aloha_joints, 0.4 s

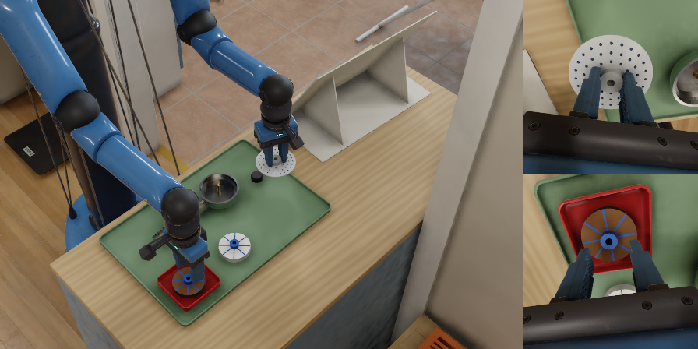R joints -4 27 60 0 -87 -86, 593 -181 63, 0 0 -100, -100 0 0, 46. L joints -6 11 88 0 -100 164, 504 170 90, 0 0 -100, -38 -92 0, 26. Torso joints 831. Base. Camera 1335 -650 1379, -48 44 -76, 69 73 -1
[-0.105, 0.197, 1.541, 0.003, -1.738, 2.855, 0.28, -0.068, 0.472, 1.049, -0.001, -1.519, -1.502, 0.49, 0.831, 0.000, 0.000, 0.000]

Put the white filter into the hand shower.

[-0.104, 0.197, 1.542, 0.003, -1.739, 2.855, 0.00, -0.212, 0.504, 1.012, -0.001, -1.516, -1.358, 0.49, 0.831, 0.000, 0.000, 0.000]
